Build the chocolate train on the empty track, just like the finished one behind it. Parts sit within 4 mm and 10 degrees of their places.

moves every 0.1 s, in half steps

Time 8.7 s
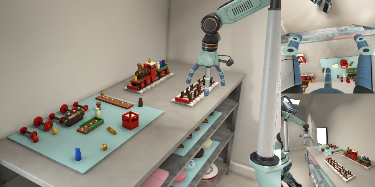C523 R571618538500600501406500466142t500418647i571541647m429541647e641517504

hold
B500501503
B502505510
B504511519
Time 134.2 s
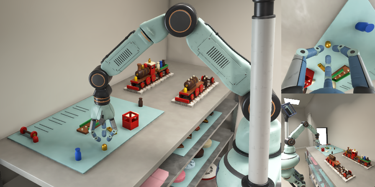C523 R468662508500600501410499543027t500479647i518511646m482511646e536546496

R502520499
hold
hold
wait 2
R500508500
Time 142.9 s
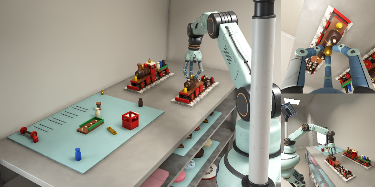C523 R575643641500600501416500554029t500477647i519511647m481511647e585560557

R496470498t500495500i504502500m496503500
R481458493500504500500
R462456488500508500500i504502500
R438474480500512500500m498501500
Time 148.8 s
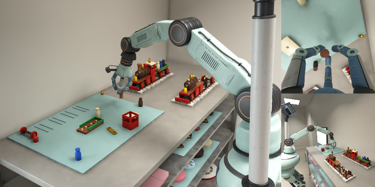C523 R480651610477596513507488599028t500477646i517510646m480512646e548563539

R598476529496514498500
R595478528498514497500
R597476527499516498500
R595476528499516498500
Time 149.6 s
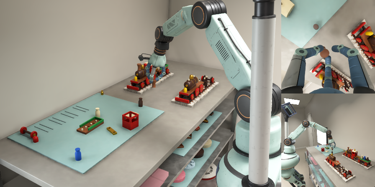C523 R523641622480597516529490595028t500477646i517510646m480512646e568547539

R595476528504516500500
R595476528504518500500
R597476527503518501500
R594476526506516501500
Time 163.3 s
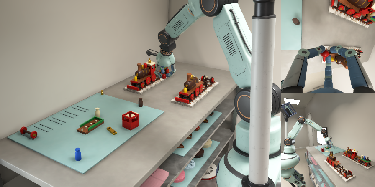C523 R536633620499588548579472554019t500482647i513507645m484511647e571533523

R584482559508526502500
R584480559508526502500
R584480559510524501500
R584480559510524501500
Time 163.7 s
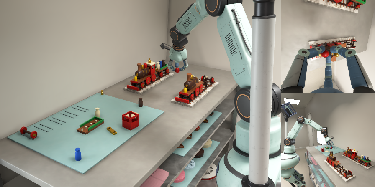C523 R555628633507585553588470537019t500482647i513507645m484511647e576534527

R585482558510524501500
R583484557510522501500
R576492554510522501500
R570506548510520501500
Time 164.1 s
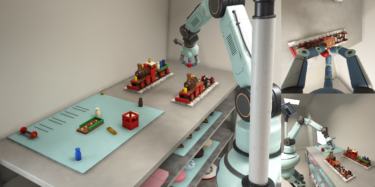C523 R573626645515581556593470519019t500482647i513507645m484511647e580536533

R553532536508514502500
R533550522506508501500
R515548512
R505536504502502499500
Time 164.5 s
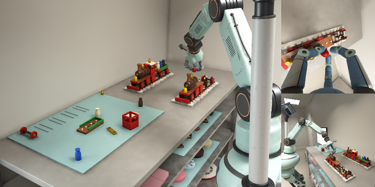C523 R579635650517580558594470513019t500482647i513507645m484511647e582541539

R502518499
R499506498
hold
hold
hold
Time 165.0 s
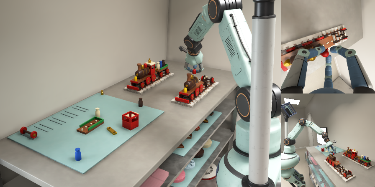C523 R579636650518579558594470513019t500482647i513507645m484511647e581542540

R500506500
R499514498
R499518498499500498500
R500516500
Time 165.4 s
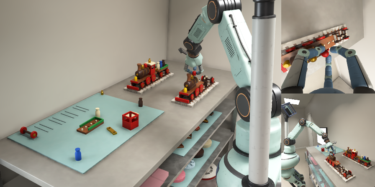C523 R579639650518579558594469513019t500482647i513507645m484511647e581543541

R500514500
R500514500
hold
R500502500
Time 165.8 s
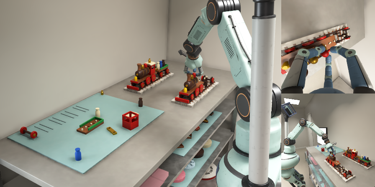C523 R579642650518579558594469513019t500482647i513507645m484511647e581544542

R500500500
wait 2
Rt500501500m501498499
Rt500499500m501500500
Rt500498500i502501500m498501500
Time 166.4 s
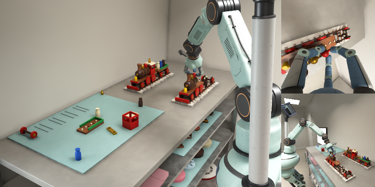C523 R579642650518579558594469513020t500481647i513507645m484511647e581544542

Rt500496500i504502500m496502500
Rt500496500i505503500m495502500
Ri505503501m497501500
Ri504502501
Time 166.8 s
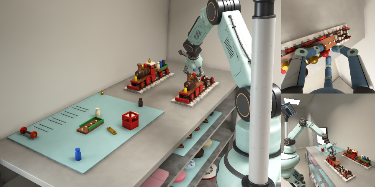C523 R579642650518579558594469513029t500477647i518510646m479513647e581544542

Ri503502501m500499500
hold
Ri502501501
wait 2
R500486500
R497468499
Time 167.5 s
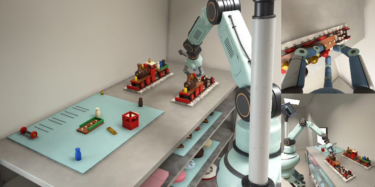C523 R579640650518579558594469513031t500477647i520512647m479512647e581544542

R490448492498498501500
R479436485497496499500t500502499i498499499m502499499
R456444471494490499500t500501500i499499500m502499500
R433464457493486500500t500501500i499499500
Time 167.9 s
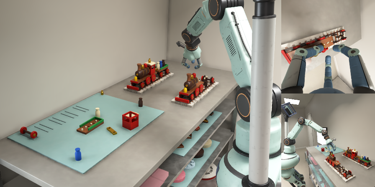C523 R574628646516581557594469517029t500478646i520511646m481512647e580538535

R421490448491484501500
R416508444490482499500
R413516443492482498500
R410516443493480500500
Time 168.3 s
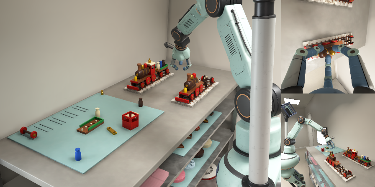C523 R555629634510584554590470531028t500478647i519511647m481511647e576535529

R412516442491480501500
R415518442491480501500
R415518442492480498500
R413516443493480500500
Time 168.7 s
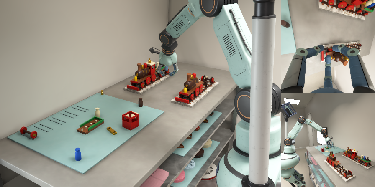C523 R536632621503587550584471546028t500478647i519511647m481511647e570534524

R410516443493478500500
R410518443493478500500
R412518442494480501500
R412518442494480501500
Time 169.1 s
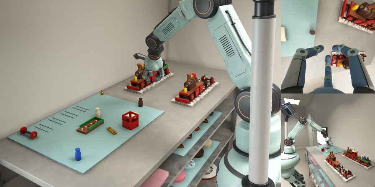C523 R516636608495589546576473560028t500478647i519511647m481511647e564535521

R412516442496478500500
R412516442496478500500
R413516443494480501500
R413518443497480502500
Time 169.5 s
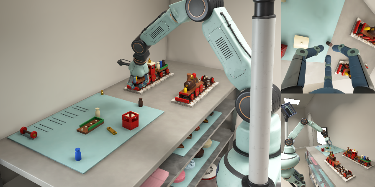C523 R496640595489590541565476572028t500478647i519511647m481511647e557538519

R413518443497480502500
R415516442497480502500
R413516443498480504500
R413516443498482504500
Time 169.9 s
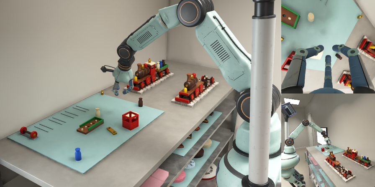C523 R477644582481591537554478581028t500478647i519511647m481511647e549542516

R412518442498482504500
R412516442498482504500
R413516443499482506500
R414516445499484506500
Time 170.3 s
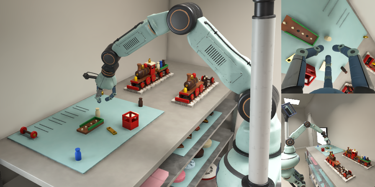C523 R457647569475591533543480588028t500478647i519511647m481511647e540548513

R413518443499484506500
R413518443500484507500
R412516442501484509500
R413516443501484509500
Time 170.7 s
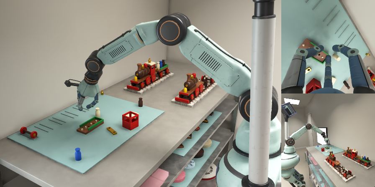C523 R437651557467590530533482593028t500478647i519511647m481511647e531557509

R412516442501484509500
R412518442501486509500
R413518443500486512500
R413516443501486513500
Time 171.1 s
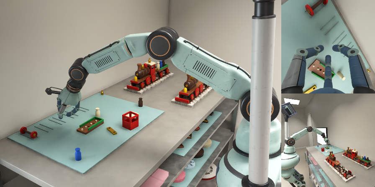C523 R418655544458587526524483596028t500478647i519511647m481511647e522569505

R413516443501488513500
R417516446502488515500
R425514452502490515500
R437512459501492513500
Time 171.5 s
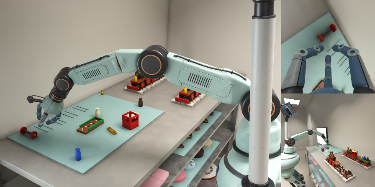C523 R399658532448582523517484597028t500478647i519511647m481511647e514584500

R457518473502494511500
R477518486
R492510495
R498504501499500503500
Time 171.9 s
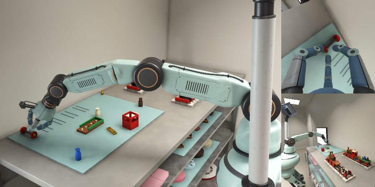C523 R393661527444580522515483597028t500478647i519511647m481511647e512593498

hold
R500500500
hold
hold
hold
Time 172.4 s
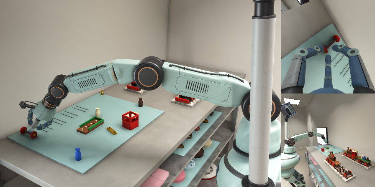C523 R393661527443579522515484597028t500478647i519511647m481511647e512592498

R500510500
R500520500
R500530500
R501534502t500505500i495498500m505497500
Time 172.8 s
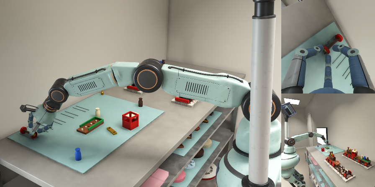C523 R393666527443579522515484597028t500478647i519511647m481511647e511594498

R501532502
R498522501t500505500i495497500m505497500
R500510500t500505500i495497500m504497500
Rt500502499i497498498m503498498
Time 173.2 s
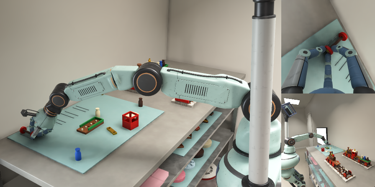C523 R393669528443579522515484597017t500484647i516509648m486507647e511597498

R500502500
hold
hold
hold
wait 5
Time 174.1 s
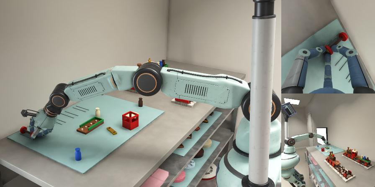C523 R393670528443579522515484597017t500484646i516509647m486507646e511597498

R499490498
R499480498
R500470500
R500466500
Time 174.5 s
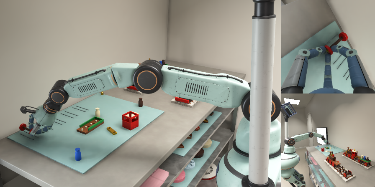C523 R393665528443579522515484597017t500484646i516509647m486507646e511595498

R500468500
R500478500
hold
R500496500
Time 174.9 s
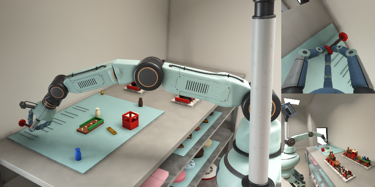C523 R393661527443579522515484598017t500484646i516509647m486507646e512592498

hold
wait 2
R501486502501498497500
R508472505
R525466517500500493500
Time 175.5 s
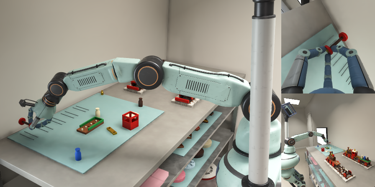C523 R393658528444580522514483598017t500484646i516509647m486507646e512590498

R545470531499500487500
R565476544498498482500
R579484555497496480500
R586486559497498480500
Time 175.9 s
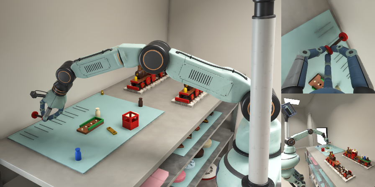C523 R407653537453586520511483598017t500484646i516509647m486507646e518577503

R587488561497498480500
R586488559496498482500
R587488561497498483500
R589488560495500484500
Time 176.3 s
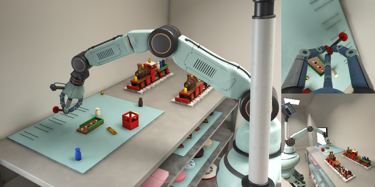C523 R427650550464592518507484598017t500484646i516509647m486507646e526565510

R589488560496500486500
R586488559494500487500
R586488559494500487500
R586490562494502490500
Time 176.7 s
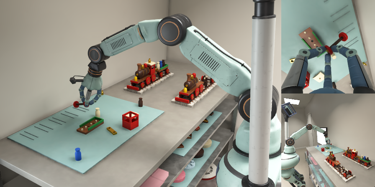C523 R447648564473595514506487599017t500484646i516509647m486507646e534557516

R586488562495502492500
R588488563495502492500
R589488560493502493500
R588488558494502494500
